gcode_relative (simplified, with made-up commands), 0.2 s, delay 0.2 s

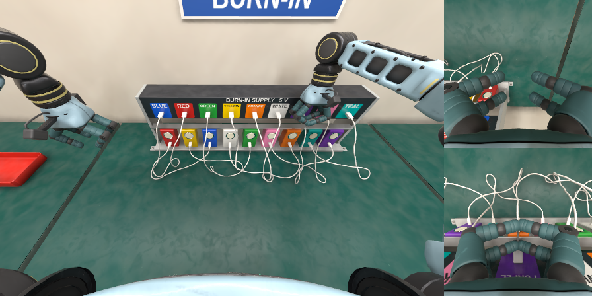R 516 -288 178, -20 -1 -98, 0 100 -1, 0, tips 19 -3 108, 19 6 110, -19 5 109, -19 -5 109. L 398 346 212, 0 0 -100, -1 100 0, 34, tips 19 25 110, 19 -25 109, -19 -25 109, -19 25 110. Base. Head 0 50. Camera 126 1 518, 64 0 -77, 0 -100 0

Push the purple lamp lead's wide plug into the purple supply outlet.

T1 G91 G1 X-0.2 Y0.0 Z-0.4 A0.0 B-0.3 C0.0 S30.8
T1 M100 (thumb) 0.0 -8.6 1.5
T1 M100 (index) 0.0 12.3 2.8
T1 M100 (middle) 0.0 14.3 2.9
T1 M100 (ring) 0.0 -14.2 2.9
T2 G91 G1 X0.6 Y-0.1 Z-0.2 A0.0 B0.0 C0.0 S33.8
M100 (base) 0.3 0.0 0.0
